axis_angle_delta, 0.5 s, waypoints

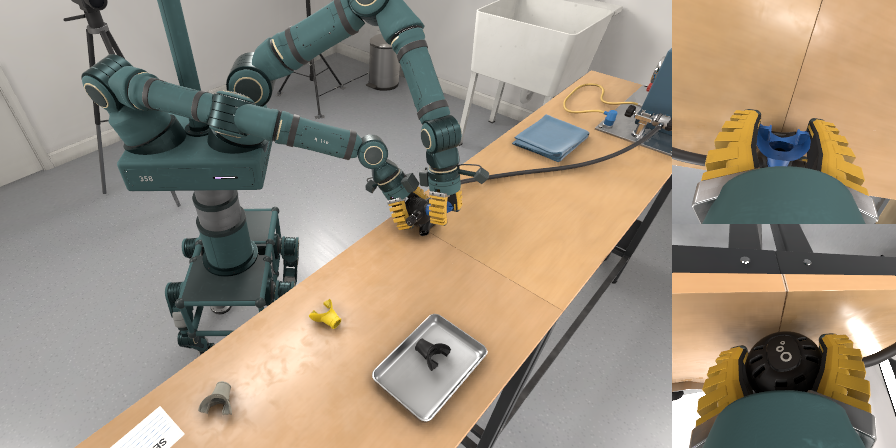R 305 589 30, 24 56 -79, -87 49 8, 67. L 353 654 74, 20 16 -97, 79 -60 6, 48. Camera 1168 415 781, -74 -2 -67, -1 100 -2

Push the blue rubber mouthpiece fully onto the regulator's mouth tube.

right position: 0.0 0.0 0.1; rotation: 0.54 -0.78 0.31 0.1; gripper: 5.4
left rotation: 0.89 0.36 -0.28 0.1; gripper: 7.5
